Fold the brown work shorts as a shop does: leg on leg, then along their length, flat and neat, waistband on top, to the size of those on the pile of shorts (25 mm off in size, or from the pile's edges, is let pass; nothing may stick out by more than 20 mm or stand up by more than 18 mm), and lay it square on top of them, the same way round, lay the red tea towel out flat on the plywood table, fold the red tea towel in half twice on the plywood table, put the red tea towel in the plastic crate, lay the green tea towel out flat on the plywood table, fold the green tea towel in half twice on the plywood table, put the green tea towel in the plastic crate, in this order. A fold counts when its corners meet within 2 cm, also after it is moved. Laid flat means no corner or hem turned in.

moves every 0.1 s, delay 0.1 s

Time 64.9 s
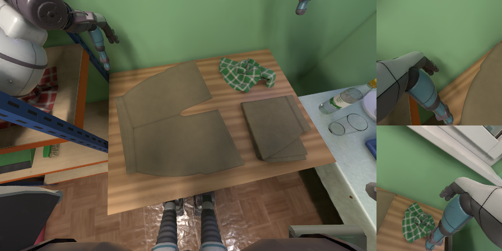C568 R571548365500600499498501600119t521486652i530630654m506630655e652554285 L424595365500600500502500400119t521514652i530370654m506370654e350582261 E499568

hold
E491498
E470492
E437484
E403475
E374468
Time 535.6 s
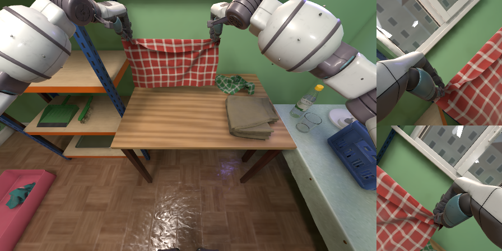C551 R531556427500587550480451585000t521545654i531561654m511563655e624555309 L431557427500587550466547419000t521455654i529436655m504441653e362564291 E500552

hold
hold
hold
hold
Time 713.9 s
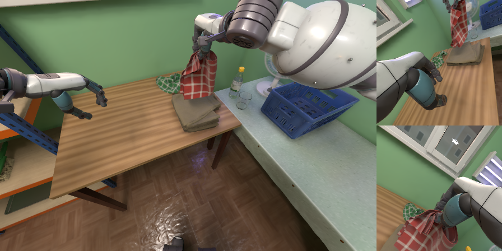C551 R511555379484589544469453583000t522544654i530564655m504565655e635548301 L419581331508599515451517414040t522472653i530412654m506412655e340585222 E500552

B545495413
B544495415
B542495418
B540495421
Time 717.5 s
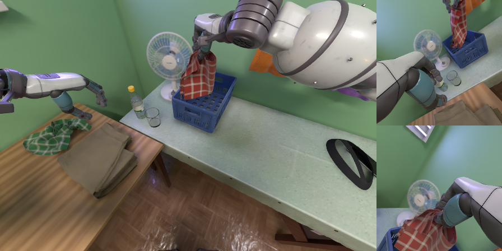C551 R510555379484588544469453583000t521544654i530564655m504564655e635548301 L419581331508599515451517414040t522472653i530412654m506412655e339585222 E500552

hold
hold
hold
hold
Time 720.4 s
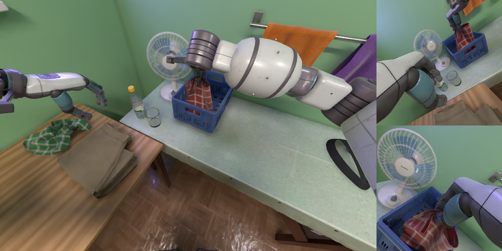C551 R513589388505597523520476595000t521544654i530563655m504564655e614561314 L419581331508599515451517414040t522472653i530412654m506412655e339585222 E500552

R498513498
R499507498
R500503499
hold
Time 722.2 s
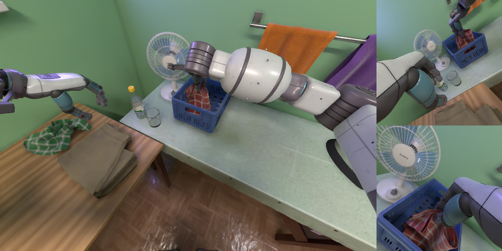C551 R514599390504599517526483595000t521544654i530563655m504564655e612565314 L419581331508599515451517414040t522472653i530412654m506412655e339585222 E500552

R509517516495503501500
R509515516495503502500
R509514517495503502500e498501501
R510514517495503502500
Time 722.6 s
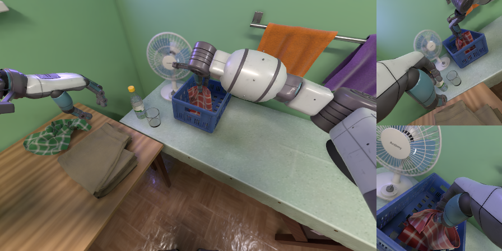C551 R517605395503599510530489595000t521544654i530563655m504564655e611567314 L419581331508599515451517414040t522472653i530412654m506412655e339585222 E500552

R509514518495503502500
R509515518494503502500
R509514518495502502500
R510514517495502502500
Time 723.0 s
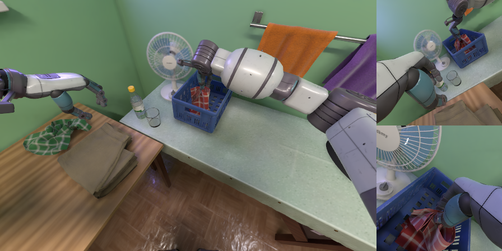C551 R522611403501600501534499594000t521544654i530563655m504564655e609568315 L419581331508599515451517414040t522472653i530412654m506412655e339585222 E500552

R510515517495502502500
R509515517495502502500
R509516517495502502500e494501503
R509516516495502502500e494501503
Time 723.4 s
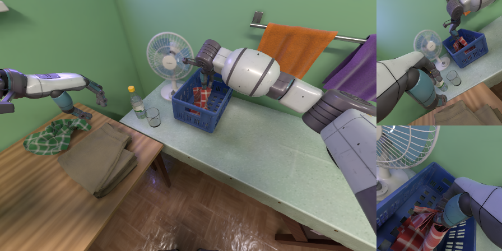C551 R525617410498600493537507593000t521544654i530563655m504564655e607570316 L419581331508599515451517414040t522472653i530412654m506412655e339585222 E500552

R509516516495502502500e494502502
R508515515496502502500e493503502
R508513513496502502500
R505510510
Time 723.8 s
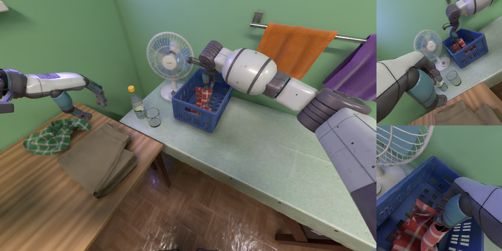C551 R529624416495599486539515591000t521544654i530563655m504564655e604570317 L419581331508599515451517414040t522472653i530412654m506412655e339585222 E500552

R504507507498501501500
R502504503
hold
R500500500
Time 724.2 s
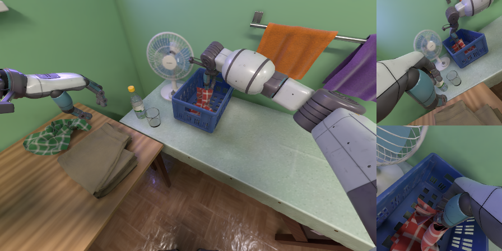C551 R530626418493598483540518590000t521544654i530563655m504564655e602571318 L419581331508599515451517414040t522472653i530412654m506412655e339585222 E500552

hold
hold
hold
hold
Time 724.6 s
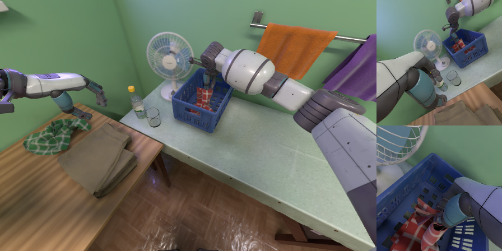C551 R530626418493598484540518590000t521544654i530563655m504564655e602571318 L419581331508599515451517414040t522472653i530412654m506412655e339585222 E500552

hold
hold
R500499502500497501500
R501499505500495503500
R501498507499492505500
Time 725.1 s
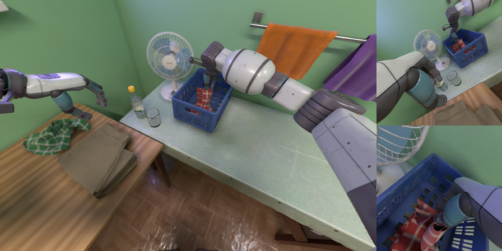C551 R530626418493598483538518591000t521544654i530563655m504564655e602571318 L419581331508599515451517414040t522472653i530412654m506412655e340585222 E500552

R501498508499490505500
R501498508500489506500
R501499508500489506500
R501499507499489506500
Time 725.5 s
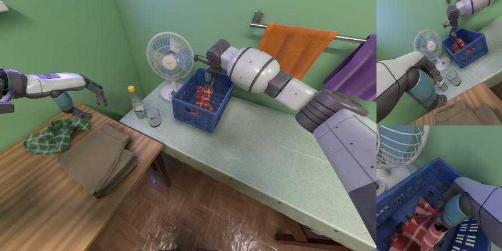C551 R530626422488597481523521595000t521544654i530563655m504564655e603572317 L419581331508599515451517414040t522472653i530412654m506412655e339585222 E500552

R500499507499489506500
R500501506498489506500
R500501506498489506500
R500501506497489505500
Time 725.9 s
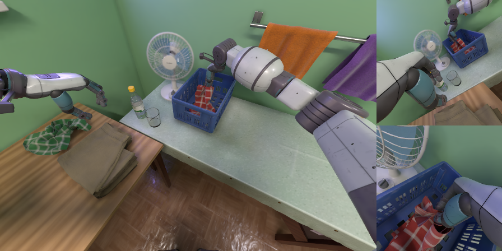C551 R530625424484596476506525597000t521544654i530563655m504564655e604572317 L419581331508599515451517414040t522472653i530412654m506412655e339585222 E500552

R501501505497489505500
R500501505497489505500e492497506
R500503505496490504500
R500502504496490504500
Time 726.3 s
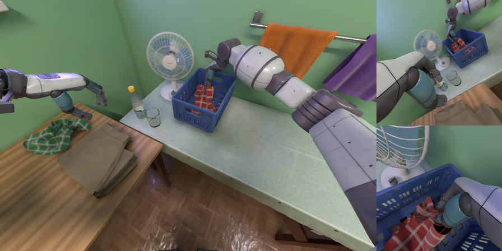C551 R530626426482593469490529595000t521544654i530563655m504564655e601572318 L419581331508599515451517414040t522472653i530412654m506412655e339585222 E500552

R500502503497491504500
R500502503498493503500
R499502502499495502500
hold
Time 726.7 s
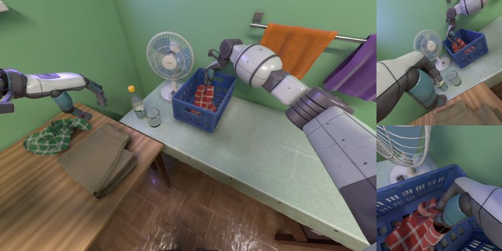C551 R530627427481591463477532592000t521544654i530563655m504564655e596572320 L419581331508599515451517414040t522472653i530412654m506412655e339585222 E500552

R501500500
hold
hold
hold
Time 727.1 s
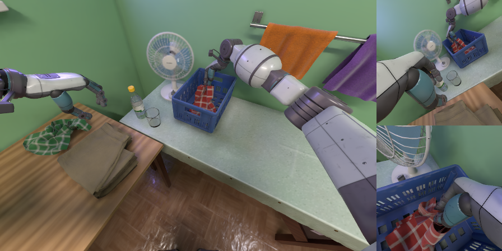C551 R530627427481591463476532592000t521544654i530563655m504564655e596572320 L419581331508599515451517414040t522472653i530412654m506412655e339585222 E500552

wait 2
R500500499500502499500
R501500499502505497500
R502500498503508495500
R502499497504509495500
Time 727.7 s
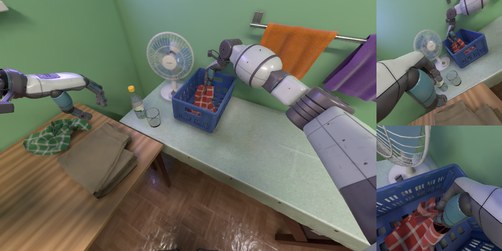C551 R530627427482592465481531593000t521544654i530563655m504564655e597572320 L419581331508599515451517414040t522472653i530412654m506412655e339585222 E500552

R501499497505510494500
R502499497505511494500
R501500497505511494500
R502500497505511494500e507496499
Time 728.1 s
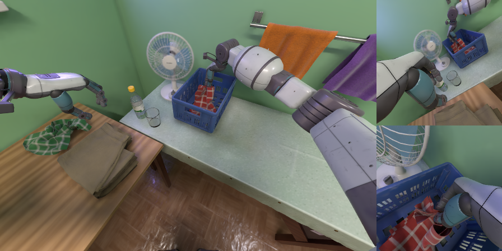C551 R531627426485595474498526597000t521544654i530563655m504564655e601572318 L419581331508599515451517414040t522472653i530412654m506412655e339585222 E500552

R502500497504511493500
R502499498504511493500
R501501498503511494500
R502502499502512494500
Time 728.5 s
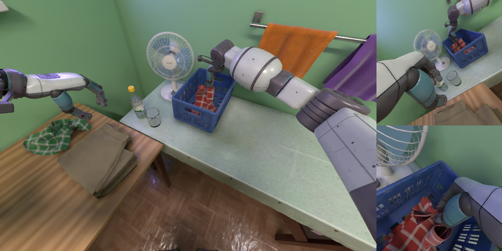C551 R532627425490598482515519597000t521544654i530563655m504564655e603571317 L419581331508599515451517414040t522472653i530412654m506412655e339585222 E500552

R504503500501512494500
R504505501501512495500
R505507502500512495500
R505509502500512495500
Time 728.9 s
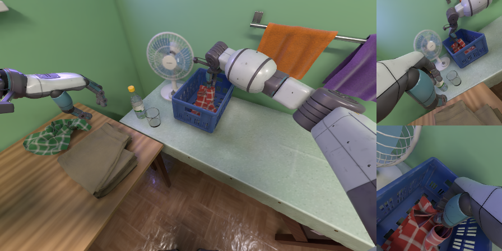C551 R534628426494599485533516593000t521544654i530563655m504564655e601571318 L419581331508599515451517414040t522472653i530412654m506412655e339585222 E500552

R505510504500511496500
R505512504499509497500
R505512504499507498500
R503510504500504499500
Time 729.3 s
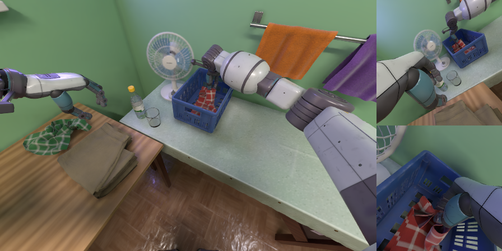C551 R536633427497599485547515587000t521544654i530563655m504564655e597572320 L419581331508599515451517414040t522472653i530412654m506412655e339585222 E500552

R502506502500502499500
R501501501
hold
hold
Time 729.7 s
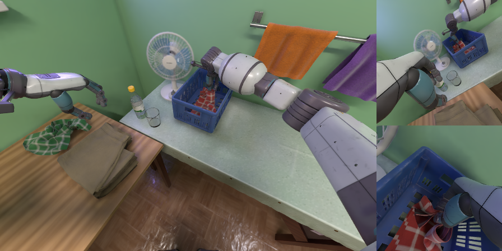C551 R537635428497599485549515586000t521544654i530563655m504564655e594573320 L419581331508599515451517414040t522472653i530412654m506412655e339585222 E500552

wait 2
R501501500
R501502501501500501500
R502504502502500501500e504499499
R502505503502499501500
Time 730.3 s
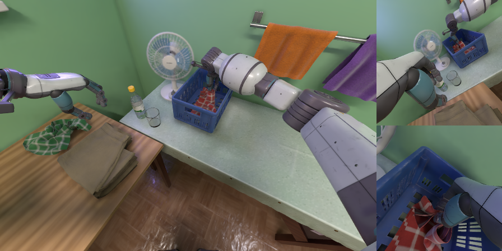C551 R537635428497599485549514586000t521544654i530563655m504564655e595573320 L419581331508599515451517414040t522472653i530412654m506412655e339585222 E500552

R502505503502499501500
R501505502502499501500
R501505502502499501500
R501505502502499501500
